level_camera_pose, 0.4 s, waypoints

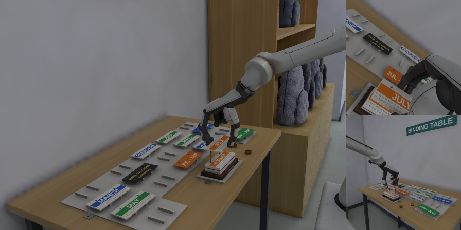R 144 434 1060, 0 100 0, -87 0 50, 54, tips 22 29 176, 34 104 178, 9 104 177, -14 61 79, -31 59 72. Base. Camera 542, -1 30 95, 100 5 0
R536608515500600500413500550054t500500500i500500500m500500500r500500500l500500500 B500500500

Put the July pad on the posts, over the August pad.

R536610515499600499413499550039t501507499i499496499m500497500l501500500
